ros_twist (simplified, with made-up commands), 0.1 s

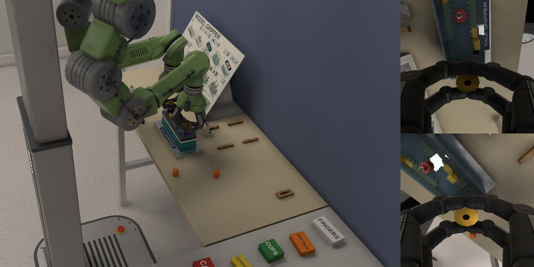R 337 -70 97, -4 0 -100, 72 -69 -3, 0, tips 19 -7 129, 18 5 129, -18 5 129, -18 -7 130. L 336 81 94, 1 1 -100, -99 14 -1, 0, tips 18 7 130, 18 -6 129, -18 -6 129, -18 6 129. Base. Camera -235 -1213 1050, 38 70 -60, 90 -42 8

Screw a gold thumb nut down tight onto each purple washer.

right_twist: {linear: {x: 0.003, y: 0.001, z: -0.011}, angular: {x: 0.00, y: 0.00, z: 0.00}}
right_gripper: {position: 0.000}
right_thumb: {thumb_x: 0.000, thumb_y: 0.000, thumb_z: 0.000}
right_index: {index_x: 0.000, index_y: 0.000, index_z: 0.000}
right_middle: {middle_x: 0.000, middle_y: 0.000, middle_z: 0.000}
right_ring: {ring_x: 0.000, ring_y: 0.000, ring_z: 0.000}
left_twist: {linear: {x: 0.000, y: 0.000, z: 0.000}, angular: {x: 0.00, y: 0.00, z: 0.00}}
left_gripper: {position: 0.000}
left_thumb: {thumb_x: 0.000, thumb_y: 0.000, thumb_z: 0.000}
left_index: {index_x: 0.000, index_y: 0.000, index_z: 0.000}
left_middle: {middle_x: 0.000, middle_y: 0.000, middle_z: 0.000}
left_ring: {ring_x: 0.000, ring_y: 0.000, ring_z: 0.000}
cmd_vel: {linear: {x: 0.000, y: 0.000}, angular: {z: 0.00}}
